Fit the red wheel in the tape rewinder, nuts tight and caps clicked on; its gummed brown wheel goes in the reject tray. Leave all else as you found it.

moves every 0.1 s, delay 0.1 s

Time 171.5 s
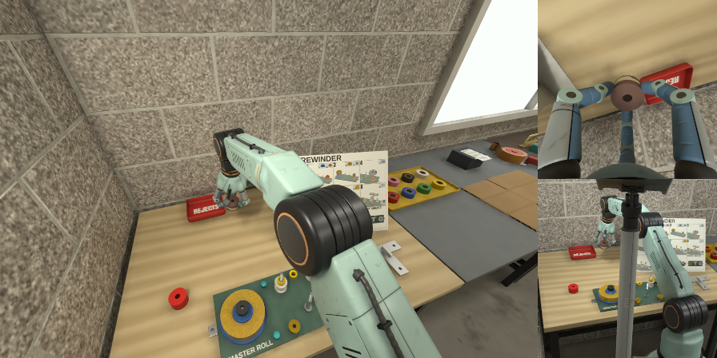C535 R467620389489597521415479549041t500471646i526515646m476514646e517555301

B530535499
B529533500
B527530500
B525528500
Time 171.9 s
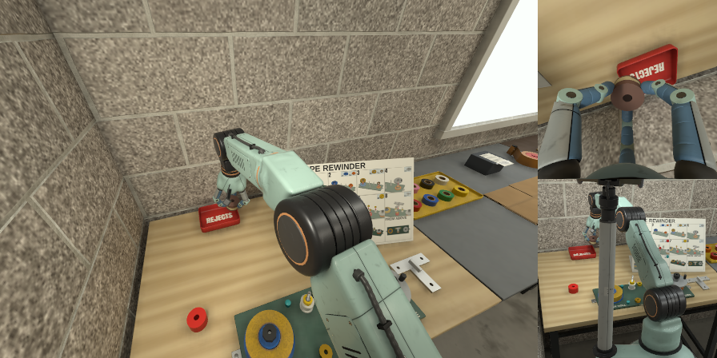C536 R467620389489597521415479549041t500471646i526515646m476514646e517555300

B522525499
B518521499
B514517500
B511513500
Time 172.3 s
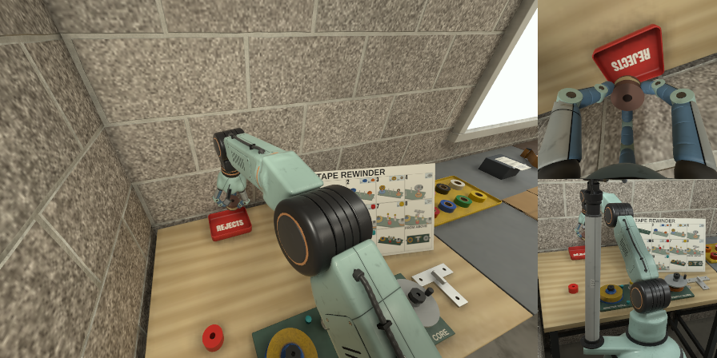C536 R468620389489597521415479549041t500471646i526515646m476514646e518555300

B507508500
hold
hold
hold
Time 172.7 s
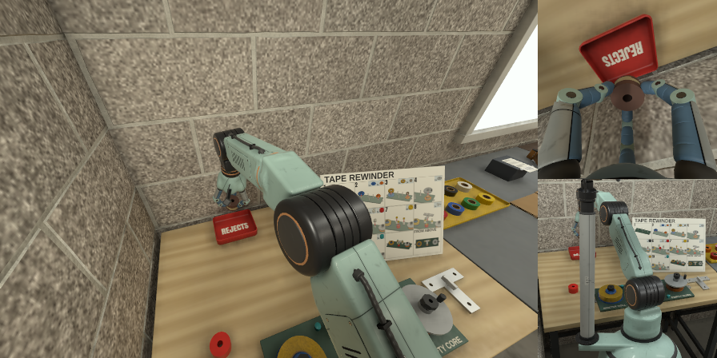C536 R467620389489597521415479549041t500471646i526515646m476514646e517555300

hold
hold
R500506499
R500514497
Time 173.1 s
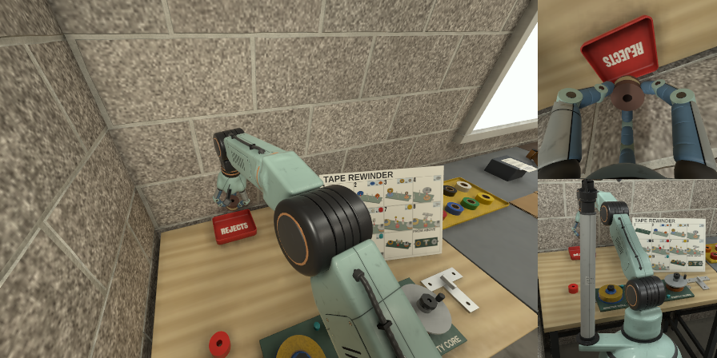C536 R467620389489597521415479549041t500471646i526515646m476514646e517555300

R500526496
R500536496
R500539497
R500538498
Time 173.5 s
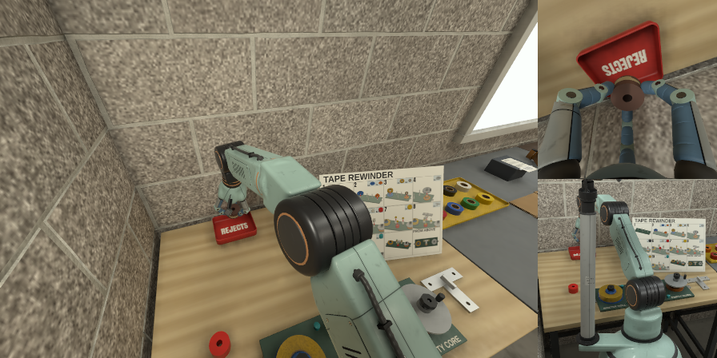C536 R467631388489597521415479549041t500471646i526515646m476514646e517555301

R501530499
R501521499
R500512499
R500508500
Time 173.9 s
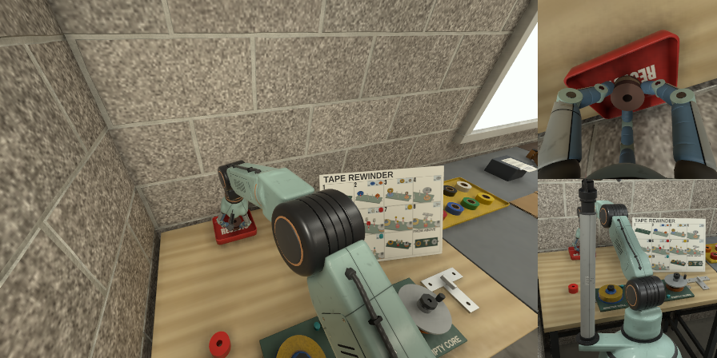C536 R467644387489597521415479549041t500471646i526515646m476514646e516558302

R500505500
hold
hold
Rt500506498i492495497m508496497
Rt500499500i499500500m501500500
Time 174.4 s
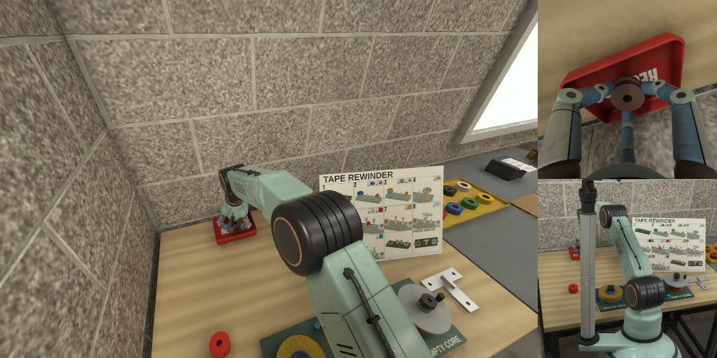C535 R467646388489597521415479549041t500471646i525515646m476514646e516559303

Rt500498500i502501500m498501500
Rt500496500i504502500m497502500
Rt500490500i508504500m492505500
Ri508504500m492505500
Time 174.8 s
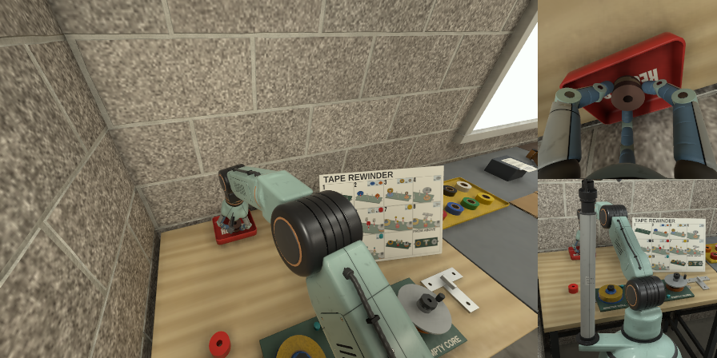C536 R467646387489597521415479549046t500469646i527517646m473515646e516559303

Ri505502500
hold
R500496500
R500489500
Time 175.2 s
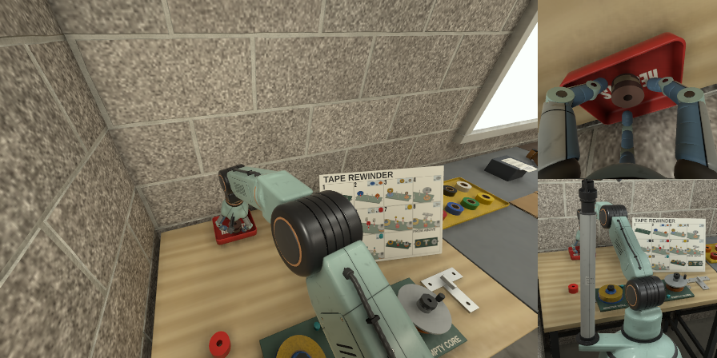C536 R467646387489597521415479549063t500460646i534520646m466520646e516559303

R499480498
R499472495499500499500
R497469486498499498500
R494474472496498498500
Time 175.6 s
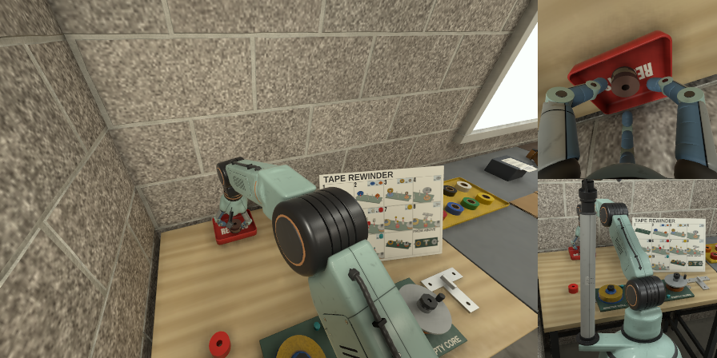C536 R467638386489597521415480549064t500460646i534520646m465520646e517556301

R491479460495498497500
R490484455494498496500
R490486453494498496500
R490487454494498497500
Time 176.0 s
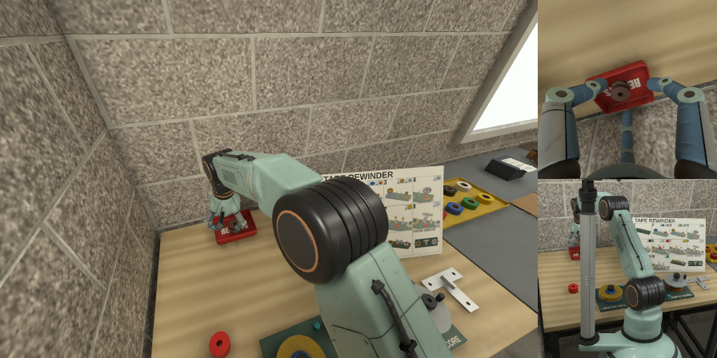C535 R464628368493599513413488548064t500460646i534520646m465520646e517543290

R490487454493497497500
R491487454493497496500
R491488457494498497500
R492489463495499498500
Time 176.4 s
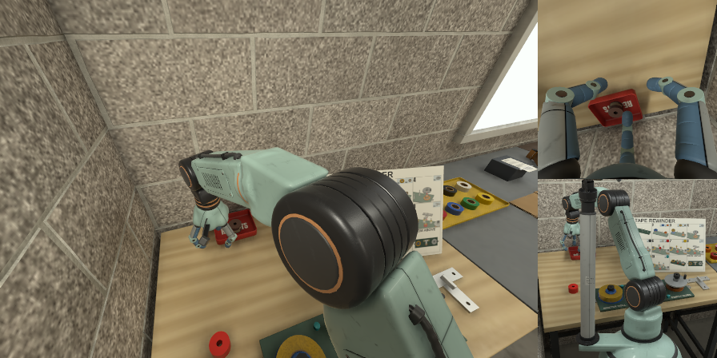C536 R460623350497600506411495545064t500460646i534520646m465520646e517537284

R494492472496499498500
R496495482
R498497490
hold
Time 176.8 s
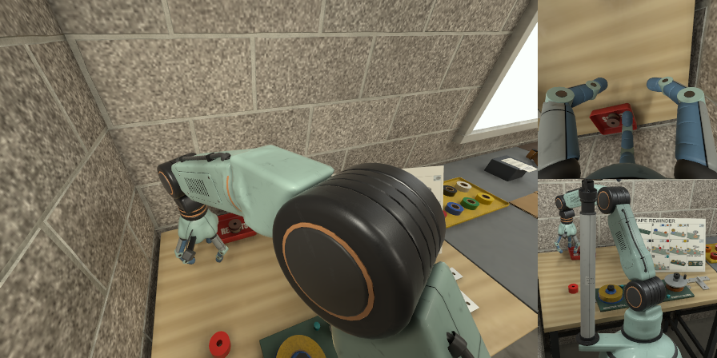C536 R457619337500600501410500544064t500460646i534520646m465520646e517533278

hold
hold
hold
B499499500
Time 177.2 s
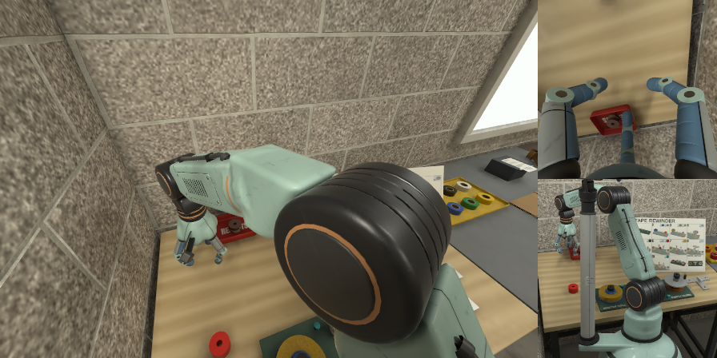C536 R457619336500600500410500544064t500460646i534520646m465520646e517532278

B492497500
B479494500
B464490500
B453487501
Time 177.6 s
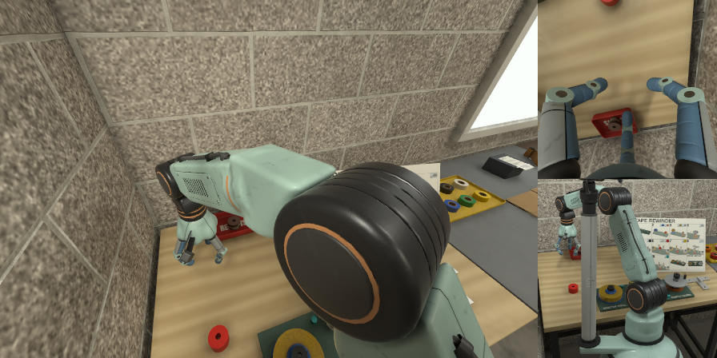C536 R458619335500600500410500544064t500460646i534520646m465520646e517532279

B447485501
B446485500
B449486500
B458488500
